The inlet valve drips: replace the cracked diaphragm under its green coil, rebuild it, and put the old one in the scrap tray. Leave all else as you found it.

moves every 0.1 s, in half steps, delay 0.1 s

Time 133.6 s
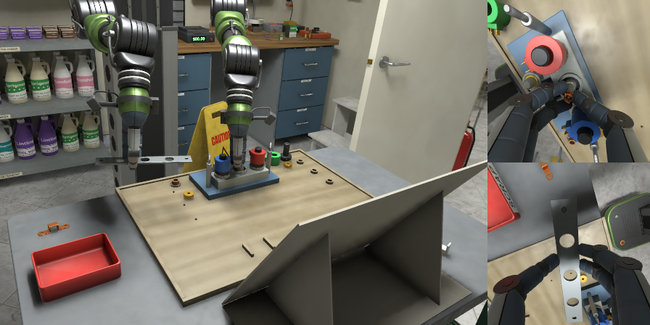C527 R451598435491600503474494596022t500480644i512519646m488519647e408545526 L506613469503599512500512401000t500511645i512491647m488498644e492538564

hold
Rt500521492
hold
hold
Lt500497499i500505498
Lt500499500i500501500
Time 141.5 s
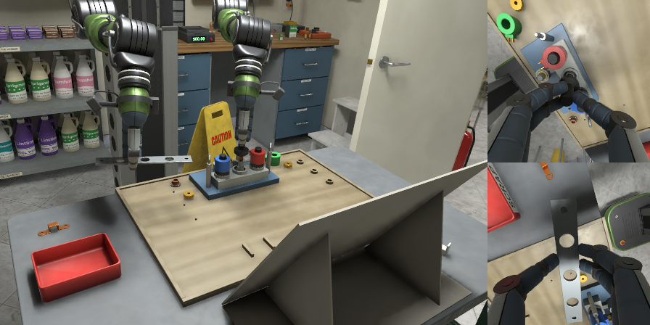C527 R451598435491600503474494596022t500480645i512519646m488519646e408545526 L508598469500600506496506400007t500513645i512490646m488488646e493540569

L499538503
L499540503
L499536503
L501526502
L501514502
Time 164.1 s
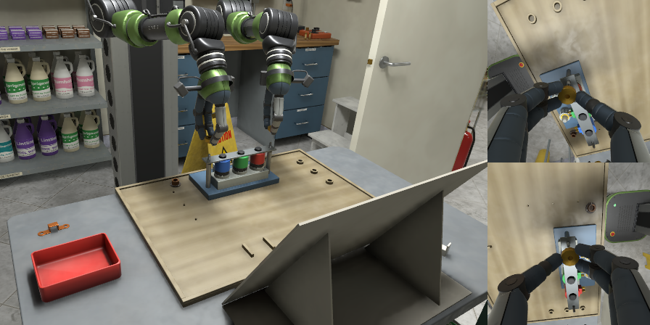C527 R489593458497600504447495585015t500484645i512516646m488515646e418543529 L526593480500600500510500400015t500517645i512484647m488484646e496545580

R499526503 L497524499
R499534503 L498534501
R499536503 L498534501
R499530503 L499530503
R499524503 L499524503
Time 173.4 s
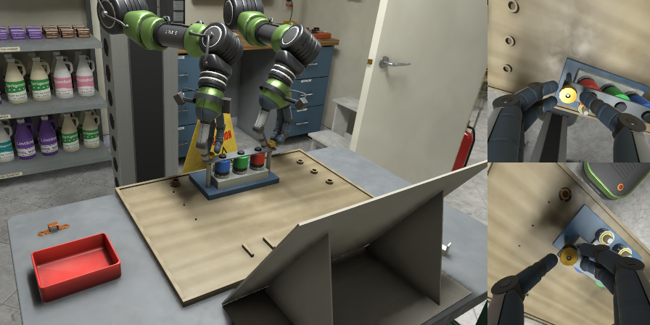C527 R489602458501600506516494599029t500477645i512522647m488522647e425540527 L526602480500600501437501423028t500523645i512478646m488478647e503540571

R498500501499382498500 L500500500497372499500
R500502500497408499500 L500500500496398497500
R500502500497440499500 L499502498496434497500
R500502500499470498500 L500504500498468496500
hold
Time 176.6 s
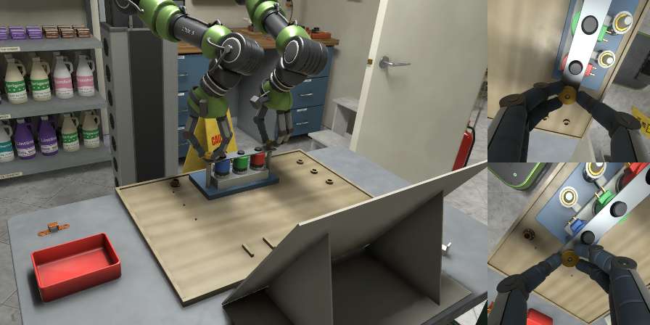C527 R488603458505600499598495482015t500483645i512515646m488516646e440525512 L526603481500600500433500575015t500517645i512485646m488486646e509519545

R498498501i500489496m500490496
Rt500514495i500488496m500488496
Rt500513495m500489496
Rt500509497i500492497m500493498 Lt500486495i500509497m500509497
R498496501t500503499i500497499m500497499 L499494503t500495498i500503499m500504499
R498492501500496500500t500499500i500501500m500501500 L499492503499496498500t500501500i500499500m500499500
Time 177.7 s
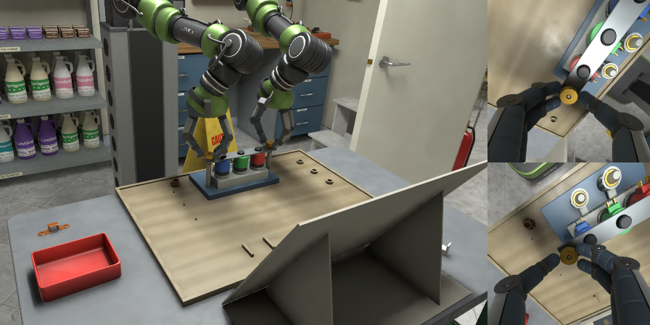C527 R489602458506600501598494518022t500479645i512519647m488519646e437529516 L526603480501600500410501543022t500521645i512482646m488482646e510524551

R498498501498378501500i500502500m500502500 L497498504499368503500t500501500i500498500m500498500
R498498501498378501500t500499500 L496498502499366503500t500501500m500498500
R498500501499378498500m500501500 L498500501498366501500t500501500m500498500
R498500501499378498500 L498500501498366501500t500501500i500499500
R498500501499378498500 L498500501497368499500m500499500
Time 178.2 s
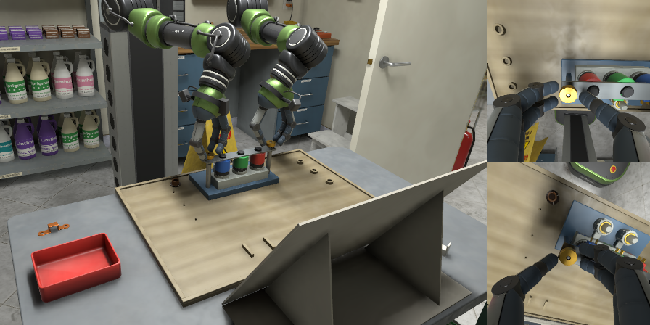C527 R489602458502600506543494590028t500477645i512522647m488522646e428539525 L526602480500600501416501446027t500522645i512479646m488479646e505538568

R500498500497378499500 L498500501497368499500t500501500
R500500500497382499500 L500500500499370498500
R500502500499408498500 L500500500496398497500
R500502500499440498500 L499502498496436497500
R498502501499470498500 L500504500498468496500
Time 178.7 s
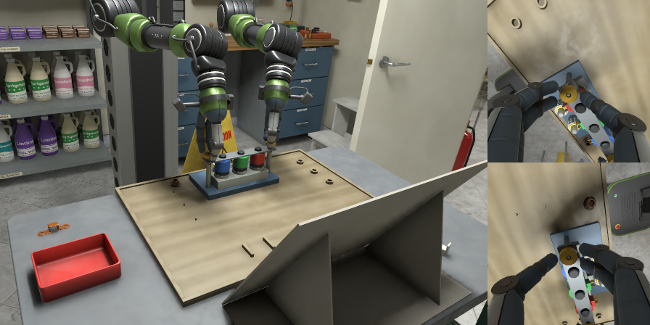C527 R489603458497600505457494590028t500477645i512522647m488522646e419543530 L526602480499600500498500400028t500524645i512478646m488478646e497544579

hold
hold
L499498503500500500500
hold
hold
R498498501500504500500t500503500i500496499m500497500 L499498503500504500500t500497500i500502500m500503500
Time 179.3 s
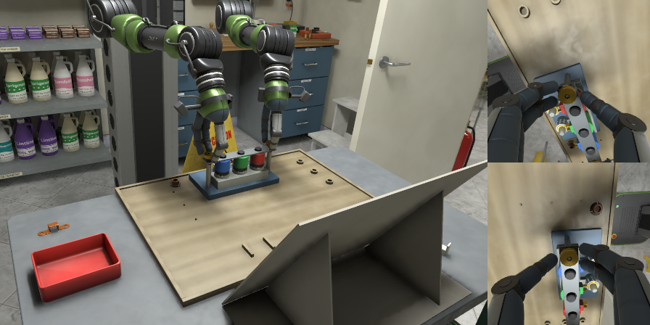C527 R489603458497600504445495584028t500477645i512522647m488522646e418544530 L526603480500600500512500401028t500524645i512478646m488478646e496545580

R498498501500508500500t500505500i500494499m500495500 L499498503500508500500t500496500i500504500m500505500
Lt500496500
Rt500505500i500496500m500495500 Lt500496500i500504500m500505500
Rt500499500i500496500m500495500 Lt500496500i500504500m500505500
R499498503500506500500t500499500i500496500m500495500 L499498503500508500500t500496500m500500501
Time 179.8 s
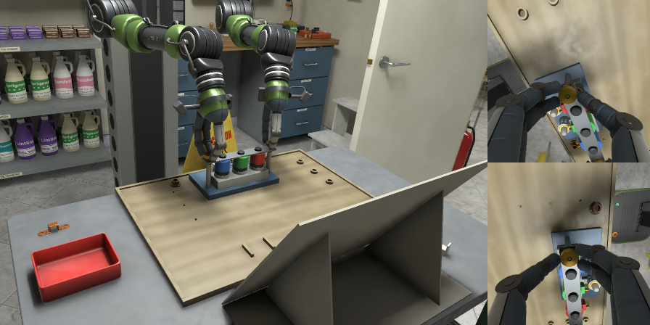C527 R489603458497600504448495585019t500481646i512517646m488518647e418544530 L526603480500600500508500400020t500519645i512482646m488482647e496545580

R499500503500540500500t500505498i500498499m500498499 L497500504502542499500t500501500i500504501m500499500
R498500501500576500500t500513495i500494497m500494497 L497500504502584499500t500496498i500502499m500504498
R498500501500604500500t500520492i500490496m500489495 L496500502500614500500t500488495i500507497m500510496
R498498501500616500500i500489496m500488495 L498500501498626501500t500485494i500508496m500511496
R499498503500620500500 L498498501499630503500t500485494i500509496
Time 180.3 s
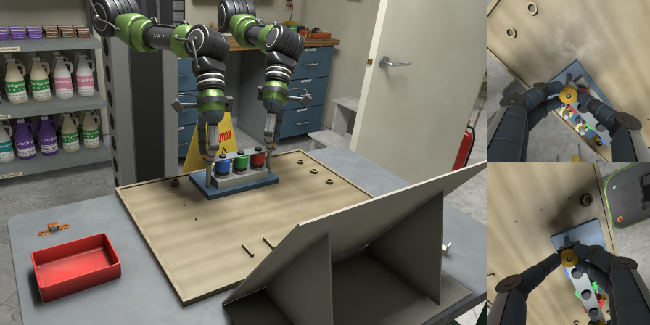C527 R489603458499600506483494598015t500483644i512514646m488515646e421542529 L526603480501600501468501405017t500518645i512484646m488485646e499543577

R497498504498620501500i500489496 L499496503499632503500t500485494i500511496m500511496
R497498504498620501500 L499496503501632502500t500483493i500512495m500513495
R499498503499622503500 L499496503501632502500
R499496503501622502500 L499496503501632502500
R499496503501622502500 L499496503501632502500
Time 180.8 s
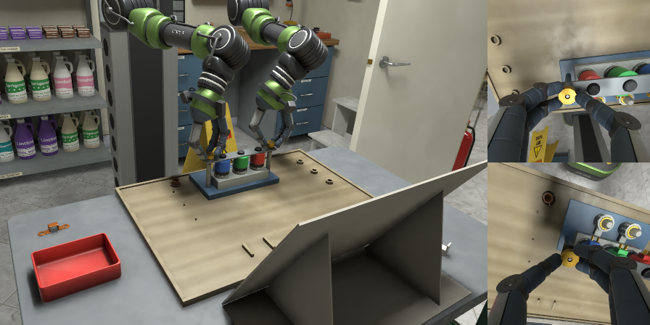C527 R488603458505600504568494573014t500483644i512514646m488515646e431536523 L525603480501600500403501476015t500517644i512484646m488485646e507534563

R499496503501620502500 L500496504501632502500
R499496503501616502500 L499496503502628499500
R499496503501592502500 L499496503502600499500
R499496503503562501500 L499496503502566499500
R499496503502532499500 L499496503502534499500
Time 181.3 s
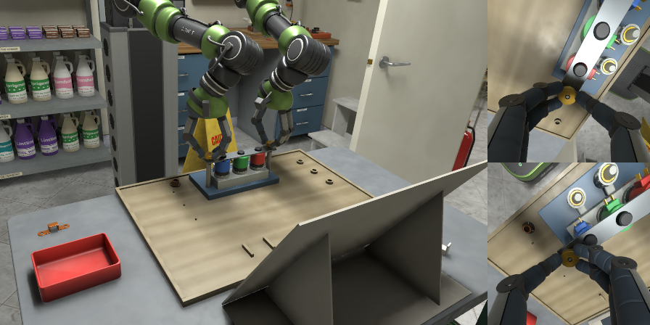C527 R488603458505600499600495495014t500483644i512514646m488515646e439527514 L526604481500600499425500566015t500517644i512485646m488485646e510520547

hold
hold
R498498501 Lt500486495i500511497m500512496
Rt500514495i500490497m500489496 Lt500489496i500508497m500509497
Rt500511497i500493498m500492497
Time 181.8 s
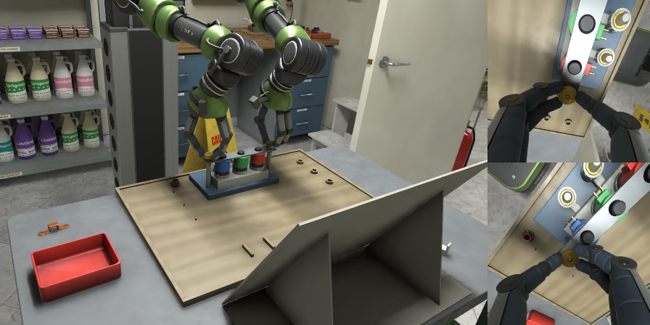C527 R488603458505600499598495481014t500483644i512514646m488515646e440525512 L526603481500600500435500576015t500517645i512484646m488485646e510517544

Rt500509497i500494498 Lt500491497i500506498m500507498
R498496501t500504499i500498499m500497499 L497494504t500496499i500503499m500503499
R498494501500496500500t500500499i500501500m500501500 L497492504500494500500t500501500i500499500m500499500
R498494501500462500500t500498500i500502500m500502500 L497492504500458500500t500502500i500498500m500498500
R498494501500422500500t500498500i500503500m500503500 L498494501499414498500t500503500i500497500m500497500
R498496501500394500500t500497500i500503500m500504500 L497498504499384498500t500503500i500496500m500497500
R496496502498382501500t500498499 L498498505498372501500
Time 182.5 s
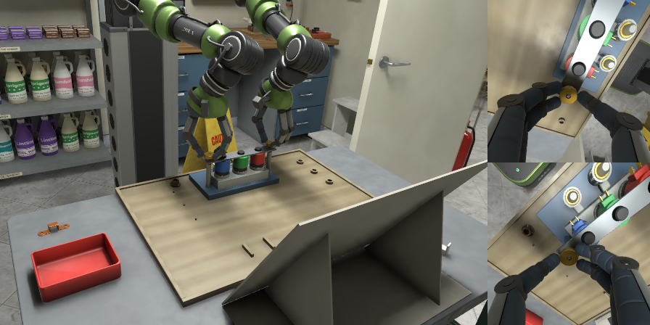C527 R489603458506600501600494501020t500480645i512517646m488517646e439527514 L526603480501600500420500560021t500520645i512482646m488483646e510521548

R496498502497380499500i500502500m500503500 L498498505499368503500m500497500
R498498501497378499500t500499500i500503500m500502500 L497498504498366501500i500498500m500497500
R499498503498378501500t500499501m500502500 L496498502498366501500t500501500
R498498501498378501500t500499501 L498498501498366501500m500498500
R498500501497378499500 L500498500498366501500
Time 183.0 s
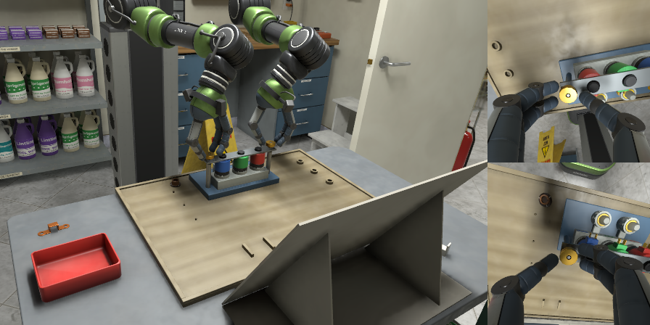C527 R489602458503600505559494580027t500477645i512521646m488521646e430537524 L526603480501600501407501464027t500523645i512479646m488479646e506536565

R498500501499378498500t500499500i500501500 L498500501497366499500
R499500503499378498500 L498500501497368499500
R500500500499382498500 L498500501496372497500
R500502500499408498500 L500502500496400497500
R500502500499440498500 L500502500498434496500
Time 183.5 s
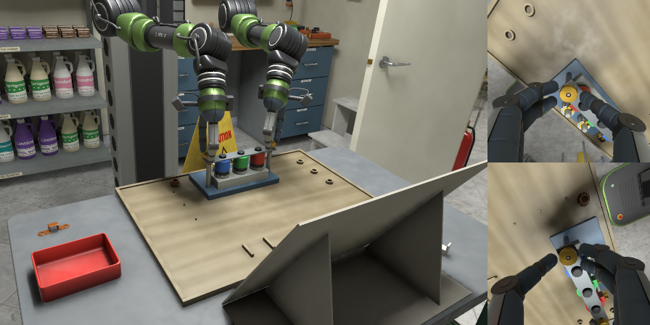C527 R489603458498600506479494598029t500476645i512522646m488522646e420543529 L526603480499600501472501404028t500523645i512478646m488478646e498544578

R498502501499470498500 L501504502499468498500
L500500500
hold
hold
hold
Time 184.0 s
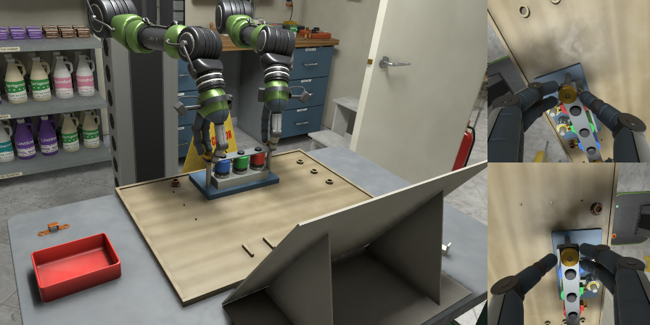C527 R489603458497600504445495584029t500476645i512522646m488522646e418544530 L526603480500600500511500401028t500523645i512478646m488478646e496545580

R499498503500504500500t500504500i500495500m500496500 L499498503499504498500t500495500i500504500m500505500
R499498503500508500500 L501500502499506498500
Rt500504500m500496500 L501500502500506500500t500495500
Rt500504500i500495500m500496500 Lt500495500i500504500m500505500
Rt500504500i500495500m500496500 Lt500501500m500505500
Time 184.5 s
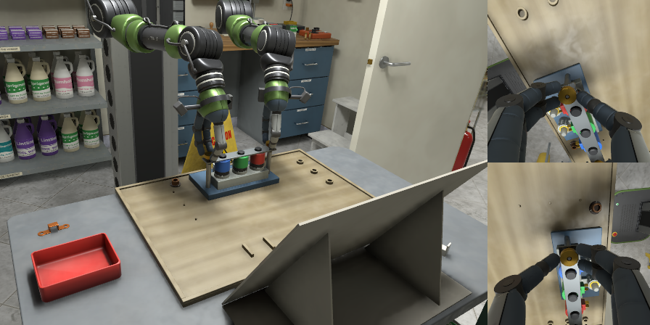C527 R489603458497600505448495585021t500480645i512518646m488518646e418544530 L526603480500600500508500400020t500519645i512482646m488482646e496545580

R498498501500506500500t500499500m500496500 L499498503500508500500t500501500i500504501m500499500
R498498501500540500500t500501500i500499500m500501500 L497498504502542499500t500495499i500501500m500503499
R496500502500576500500t500508497i500495498m500496498 L496498502502584499500t500488496i500505498m500507497
R498500501500604500500t500515494i500491496m500491496 L498500501500614500500t500484494i500507496m500510496
R498500501498616501500t500519492i500487495m500487495 L499500503500626500500t500484493i500509496m500510496
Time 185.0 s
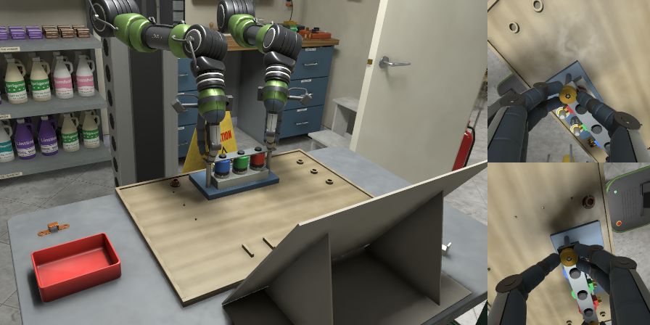C527 R489603458499600506474494596017t500482645i512515646m488516646e419543529 L526603480501600501477501403016t500517645i512484646m488484646e498544578

R499498503498620501500 L499498503499630503500t500483493i500510496m500511496
R497498504498620501500 L499498503499632503500t500483493i500512496m500512496
R497498504498620501500i500488495 L500498504501634502500
R499498503501620502500 L500498504501632502500
R499498503501622502500 L502498504501632502500
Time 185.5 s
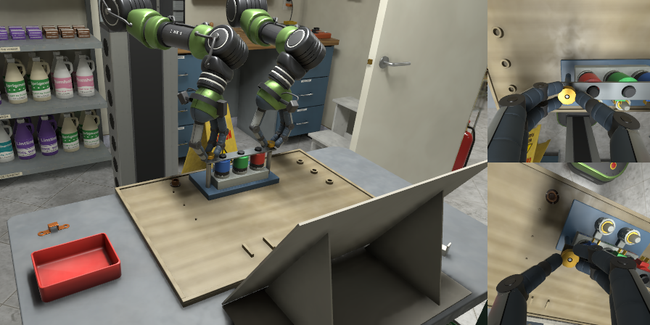C527 R488603458504600504553494585014t500483644i512514646m488516646e428538525 L525604480502600500410501457015t500516645i512484646m488484646e506537567

R499496503501622502500 L502498504503632501500
R499496503501622502500 L502496504503632501500
R499498503501616502500 L501496502503628501500
R499498503503592501500 L501496502503600501500
R499496503503562501500 L499496503503566501500
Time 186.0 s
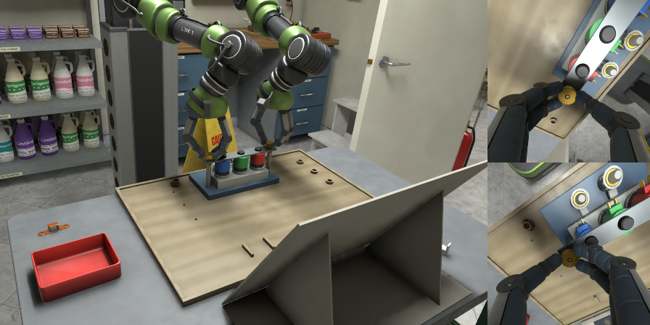C527 R488603458506600499600494501014t500483644i512514646m488515646e438528515 L526604481500600499420501560014t500516645i512485646m488485646e510523549

R498496501502532499500 L499496503502534499500
hold
hold
hold
R498494501500500500500t500513495i500490496m500490496 L499494503t500486495i500509497m500509497
R498492501500494500500t500505499i500496499m500496499 L499492503500492500500t500495498i500504499m500504499
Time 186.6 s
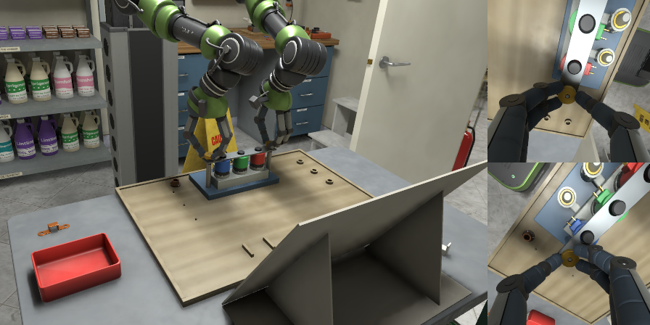C527 R488603459505600499598494481014t500483644i512514646m488515646e440525512 L526604481500600500435500576014t500516645i512485646m488485646e509518544

R500492500500458500500t500499500i500501500m500501500 L498492501499454498500t500501500i500499500m500499500
R500494500500418500500t500498500i500502500m500502500 L498494501499410498500t500502500i500498500m500498500
R498494501500390500500t500498500i500503500m500503500 L498494501499380498500t500502500i500496500m500497500
R496496502500380500500t500498499i500503499m500504500 L499496503498370501500t500502500i500495500m500496500
R498498501498378501500 L497498504499368503500t500502499
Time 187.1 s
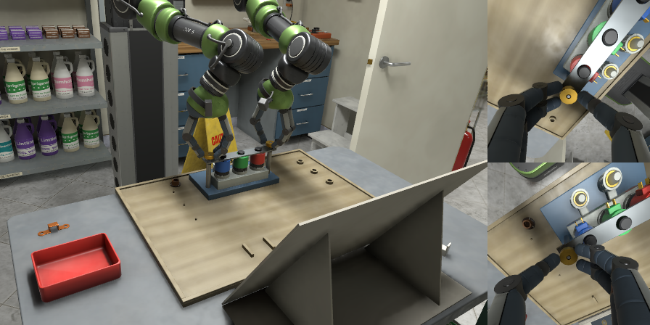C527 R489602458506600501598494520020t500480645i512517646m488517646e437529516 L526603480502600500409502541020t500520646i512483646m488483646e509525551

R498500501498378501500i500503500 L497500504499368503500t500502499i500498500
R498500501498378501500t500499500i500504500m500502500 L496500502498366501500
R498500501497380499500t500499501i500503501 L498500501498366501500t500501500i500499500m500499500
R498500501497380499500t500498501m500502501 L499498503497366499500t500501501m500498500
R499500503499380498500 L499498503497368499500
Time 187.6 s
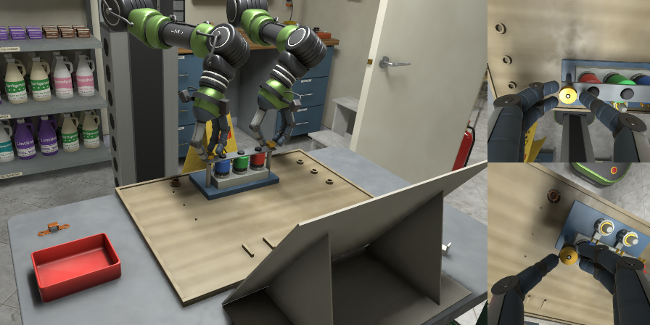C527 R489602458502600505541494591026t500478645i512521646m488521646e428539525 L526603480501600501417501444026t500523645i512479646m488479646e505538568

R499500503499378498500i500501500 L499500503497368499500i500499500
R498500501499384498500 L500502500496374497500
R500502500497410499500 L499502498496402497500
R500502500499442498500 L499502498498438496500
R498502501499472498500 L500502500499470498500
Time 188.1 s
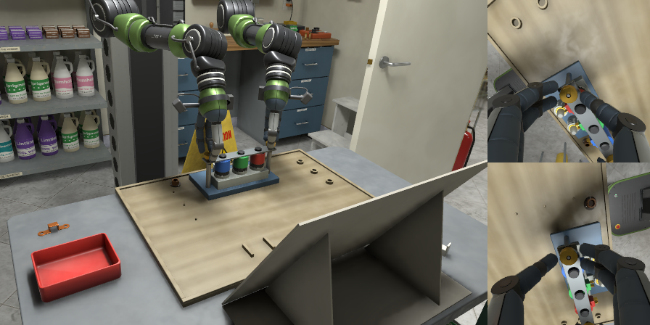C527 R489603458497600505456495590029t500477645i512523647m488522647e419543530 L526603480500600500498500400029t500523646i512478646m488478647e497544579

hold
R499498503
hold
hold
hold
L499500503
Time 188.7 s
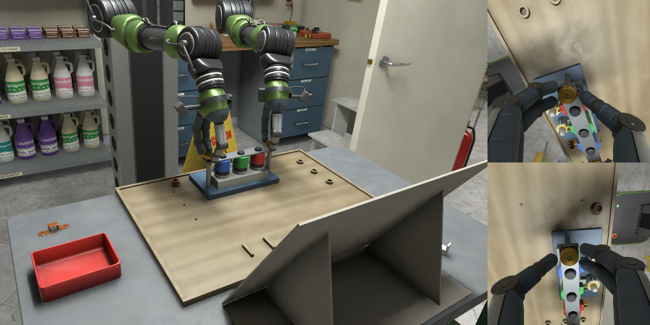C527 R489603458498600504446495584029t500477645i512523647m488522647e418544530 L526603480500600500511500401029t500523646i512478646m488478647e496545580

R498500501500502500500t500504500i500495500m500495500 L499500503500502500500t500495500i500504500m500505500
R498500501500506500500 L499500503500506500500
R498498501500506500500t500504500i500495500m500494500 L499500503500506500500t500495500i500504500m500505500
Rt500504500i500495500m500494500 Lt500495500i500504500m500505500
R501498502500502500500t500504500i500495500m500494500 L498498501500502500500t500495500i500504500m500505500
Rt500499500i500495500m500499499 Lt500500499i500504501m500501500
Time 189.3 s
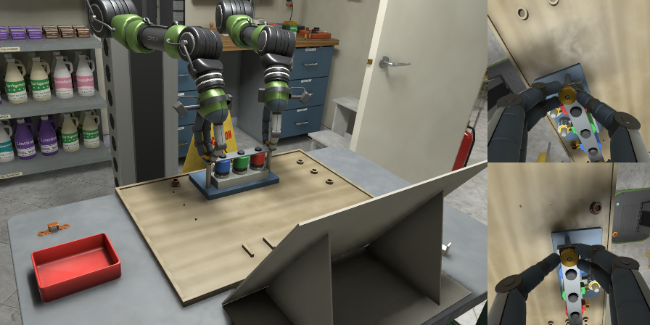C527 R489603458498600504448495585019t500481646i512517647m488517647e418544530 L526604480500600500509500400018t500518646i512482646m488483647e496545580

R499498503500522500500t500503499i500498499m500496498 L499498503500524500500t500496498i500502499m500503499
R498498501500558500500t500510496i500493497m500491496 L497500504500564500500t500489495i500507497m500508497
R498500501500592500500t500514494i500491496m500489496 L497500504500600500500t500485494i500509496m500510496
R498500501500610500500t500514494m500489496 L496498502500622500500t500484494m500510496
R497498504500618500500t500515494i500490496m500488496 L497498504500630500500t500483494i500510497m500511496
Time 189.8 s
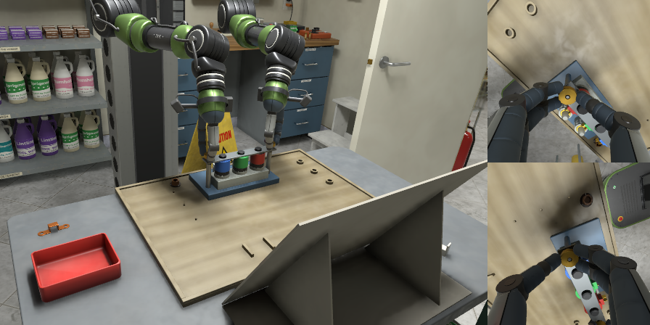C527 R489603458500600506483494598015t500483644i512514646m488515646e420543529 L526604480501600501468501405015t500517645i512484646m488485646e498544578

R497496504499620503500t500516494i500489496m500486495 L497498504501632502500t500482493i500511496m500512496
R497498504499622503500i500488495 L497498504501632502500i500512495m500513495
R499498503499622503500 L500498504501632502500
R499498503499620503500t500516493 L500498504501632502500
R499496503501620502500 L500498504501632502500
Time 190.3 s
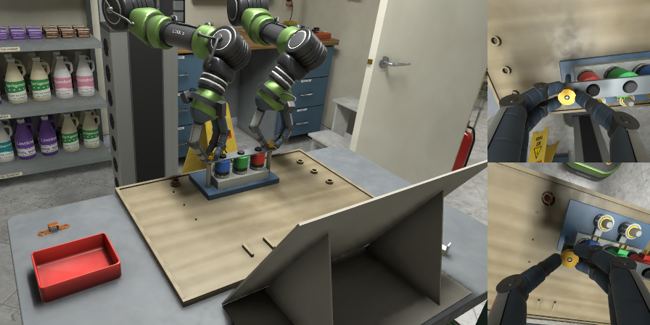C527 R488603458504600504568494573014t500483644i512514646m488515646e430537524 L525604480502600499403502476014t500516645i512485646m488484646e506536565

R499496503501620502500 L500496504503632501500
R499498503501620502500 L502496504503632501500
R499496503501606502500 L500496504504616500500
R499496503501578502500 L500496504504582500500
R498496501500546500500 L500496504502548499500
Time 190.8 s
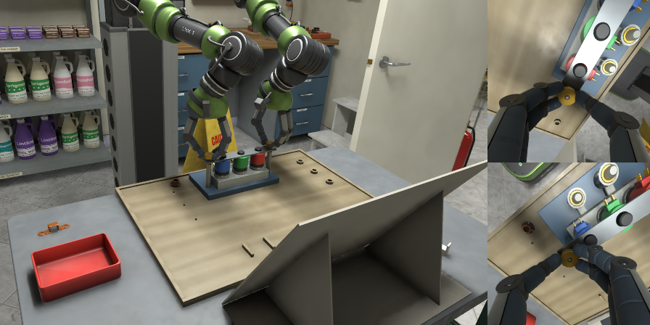C527 R488603458505600500600495502014t500483644i512514646m488515646e439527514 L525604481500600499420501560014t500516645i512485646m488485646e510521548

R498496501502522499500 L502496504502522499500
hold
Lt500484494i500510497m500512496
R498498501500500500500 Lt500482493i500511496m500513495
hold
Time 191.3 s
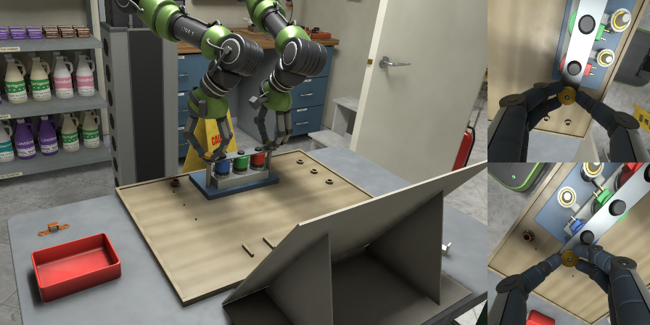C527 R488603458505600499598495481014t500483644i512514646m488515646e440525512 L525604481500600500435500576014t500516645i512485646m488485646e510517544

R498496501t500509497i500494498m500492497 L499496503t500490496i500506498m500508497
R498494501t500501500i500499500m500499500 L499494503t500499500i500501500m500501500
R498492501500480500500t500499500i500501500m500501500 L499492503499480498500t500501500i500499500m500499500
R498494501502442499500t500498500i500502500m500503500 L499494503499436498500t500502500i500498500m500497500
R498494501501406497500t500497499i500503499m500504499 L499494503499396498500t500503500i500496500m500496500
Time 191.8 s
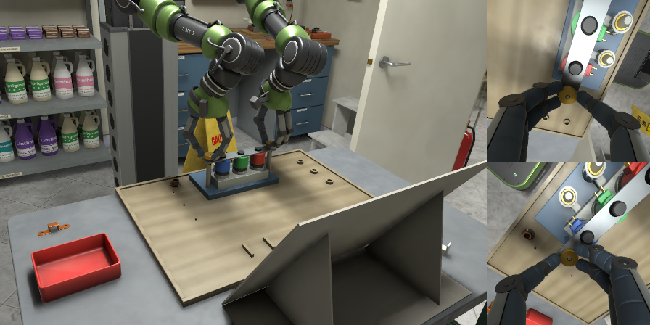C527 R489603458505600499599495484018t500481645i512515646m488516647e440525512 L526603481500600500433500574017t500518646i512484646m488483647e509518545

R498496501500386500500i500503500m500504500 L499496503500374500500t500504499i500495500m500495500
R496498502498380501500t500498500i500502500 L497496504498368501500t500504499
R498498501498378501500i500503500m500503500 L497498504498368501500i500497500
R498500501498378501500i500503500 L496500502498368501500t500501500
R498500501497378499500i500503500m500502500 L498500501498366501500
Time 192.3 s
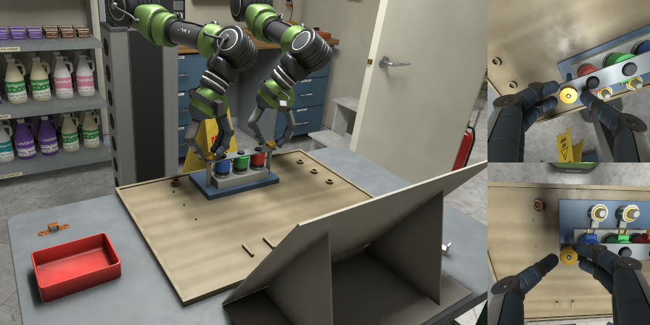C527 R489603458504600504573494568025t500478645i512519646m488521646e433534521 L526603480501600501401501484028t500524645i512478646m488478647e508532560

R498500501499378498500t500499500 L498500501497366499500
R498498501499378498500 L499498503497366499500
R498498501499378498500 L498498501497368499500
R499500503497378499500 L498500501497368499500
R500500500497394499500t500500501 L500502500496384497500
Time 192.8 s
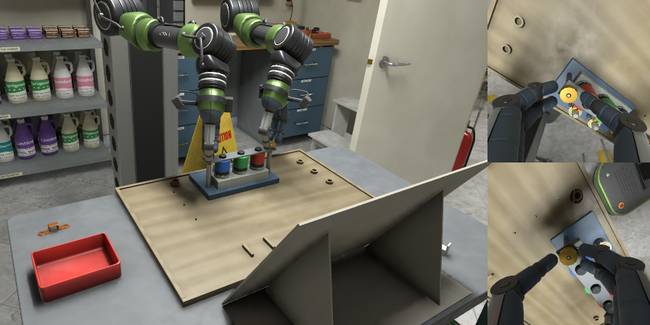C527 R489603458499600506488494599028t500477645i512522646m488522646e423542528 L526603480500600502463501407029t500524645i512478646m488478647e501542575

R500502500499424498500 L500502500496416497500
R499502498499456498500 L500502500496452497500
R498502501
hold
hold
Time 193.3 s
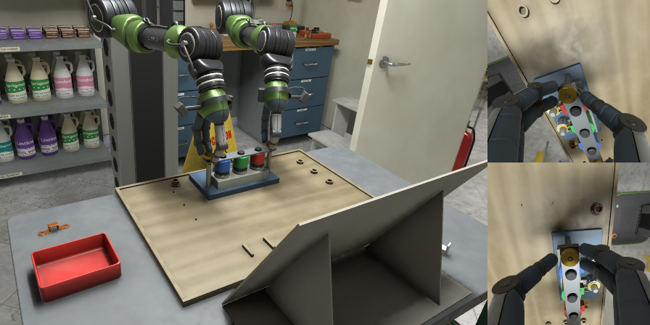C527 R489603458497600504446495584028t500477646i512522646m488522646e418544530 L526603480500600500511500401029t500524645i512478646m488478647e496545580

hold
hold
R499498503500504500500t500504499i500498500m500497500 L498500501502504499500t500497500i500502500m500504500
R499498503500506500500t500506499i500496500m500495500 L500500500502506499500t500496500i500504500m500505500
R499498503500506500500t500505500 L500498500t500496500m500505500
Rt500504500i500496500m500495500 Lt500496500i500504500m500505500
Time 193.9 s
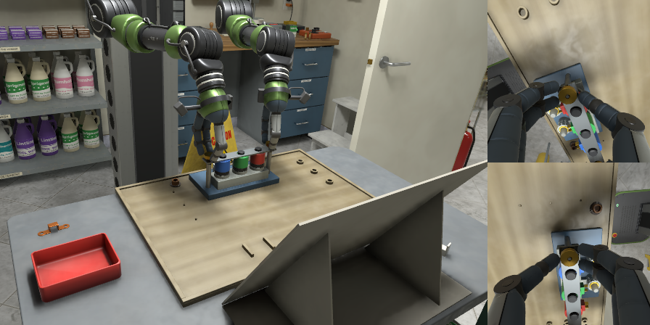C527 R489603458497600504448495585022t500480645i512520646m488519646e418544530 L526604480501600500509500400023t500521645i512480646m488481647e496545580

Rt500499500i500496500m500495500 Lt500496500i500504500m500505500
R499498503500506500500i500496500m500495500 L499498503500508500500t500496500i500504500m500500499
R496498502500538500500i500496500m500501500 L497498504500544500500t500501500i500501500m500500499
R498500501500576500500t500508498i500497499m500496498 L497500504501584502500t500494498i500504499m500507498
R498500501500604500500t500515494i500494497m500491496 L496500502501614502500t500488495i500507497m500511497
